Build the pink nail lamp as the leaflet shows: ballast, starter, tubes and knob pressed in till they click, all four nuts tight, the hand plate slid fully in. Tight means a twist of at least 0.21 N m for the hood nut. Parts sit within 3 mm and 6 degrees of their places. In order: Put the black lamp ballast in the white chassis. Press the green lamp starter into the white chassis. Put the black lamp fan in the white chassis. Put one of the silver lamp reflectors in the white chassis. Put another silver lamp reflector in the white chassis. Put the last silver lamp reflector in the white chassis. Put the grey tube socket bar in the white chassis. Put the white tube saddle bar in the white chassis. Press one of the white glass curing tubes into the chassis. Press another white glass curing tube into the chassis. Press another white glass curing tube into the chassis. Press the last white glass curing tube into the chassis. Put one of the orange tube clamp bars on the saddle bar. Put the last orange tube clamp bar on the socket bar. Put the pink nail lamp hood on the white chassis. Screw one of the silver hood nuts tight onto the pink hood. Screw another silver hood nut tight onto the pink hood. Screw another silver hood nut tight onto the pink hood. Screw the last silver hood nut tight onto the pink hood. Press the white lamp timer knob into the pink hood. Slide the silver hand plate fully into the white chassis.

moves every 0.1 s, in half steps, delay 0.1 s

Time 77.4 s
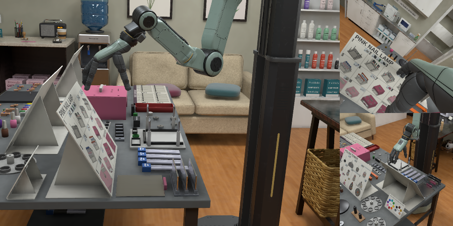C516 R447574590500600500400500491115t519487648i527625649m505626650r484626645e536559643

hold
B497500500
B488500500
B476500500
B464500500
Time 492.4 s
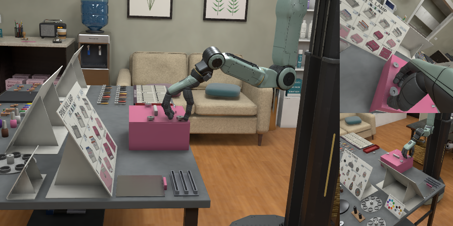C516 R509610630500600500401500517040t521524649i527583650m505583650r484583645e615574665

Rt501509499
Rt501510499
R495500493t501511498
R491500487t501511498
R485500487t502512498
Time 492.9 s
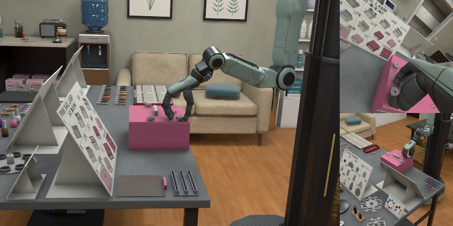C516 R509610629500600500401500517038t519526649i527583650m505583650r484583645e615574665

R483500488t502512498
R481500492t501513498
R478500498t500513497
R480500502
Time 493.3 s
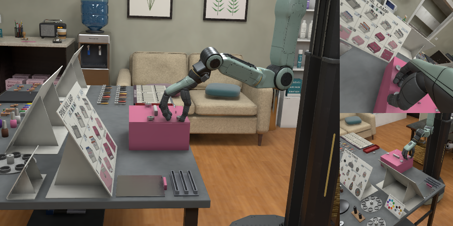C516 R506610626500600500401500517034t523530649i527583650m505583650r484583645e612574664

R481498506t496508498
R483500510t495504499
R487500513t494500500
R491500513t495496501
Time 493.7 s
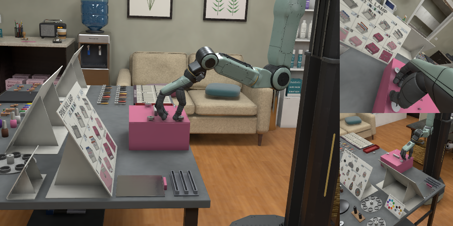C516 R502610628500600500401500517024t521540646i527583650m505583650r484583645e609574662

R492500515t496494502
R494502518t496492502
R498502518t496491502
R504502518t497490501
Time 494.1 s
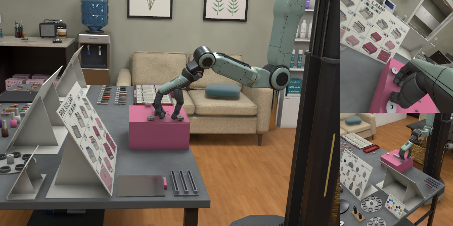C516 R500610631500600499401500517027t520537648i527583650m505583650r484583645e608574662

R508502517t497490501
R515504515t497489501
R517504512t498488501
R519504508t499487502
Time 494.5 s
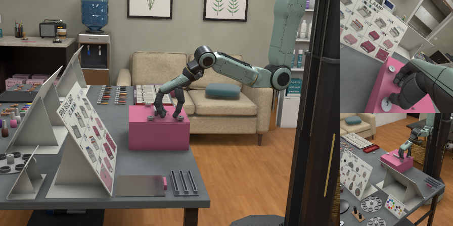C516 R502610634500600500401500517029t517535648i527583650m505583650r484583645e610574663

R520504504t502487502
R520504500t504489502
R518502496t505493501
R517502492t506496501
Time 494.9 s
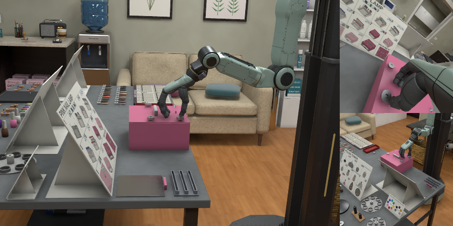C516 R505610635500600500401500517038t515525649i527583650m505583650r484583645e613574665

R515502487
R513502485t506500500
R510502485t506502500
R506502482t506503500
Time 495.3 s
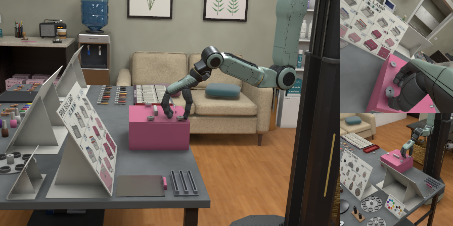C516 R508610633500600500401500517041t518523649i527583650m505583650r484583645e615574666

R502502480t505505500
R496502482t504506499
R492502483t503507499
R489502485t503508499
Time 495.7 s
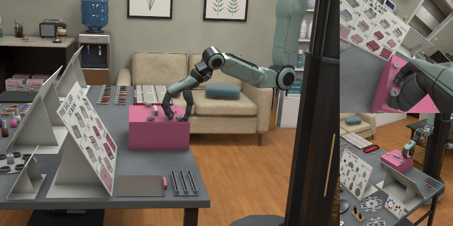C516 R509610629500600500401500516040t520524649i527583650m505583650r484583645e615574665

R485502488t502509499
R483502492t502510499
R480502496t499508499i500498500m500498500r500497500
R480502500t498511498i500496499m500497499r500494500
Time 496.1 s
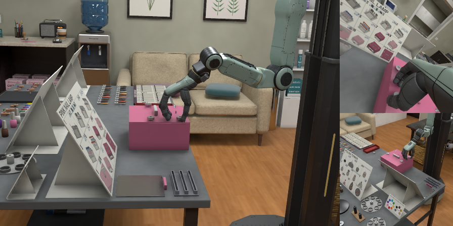C516 R506610627500600500401500516038t523525649i527583650m505583650r484583645e612574664

R482502504t497513497i500495499m500497499
R483502510t497511498m500499499r500503500
R485500515t495499500i500503501m500502500
R488500515t494494501i500505501
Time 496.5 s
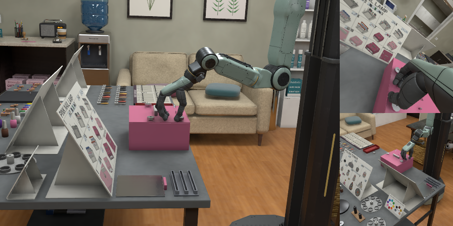C516 R502611627500600500401500517023t524536647i527578649m505580649r484581645e609574662

R492500517t493492502m500502501
R496502520t492492501
R502502520t491491501
R506502521
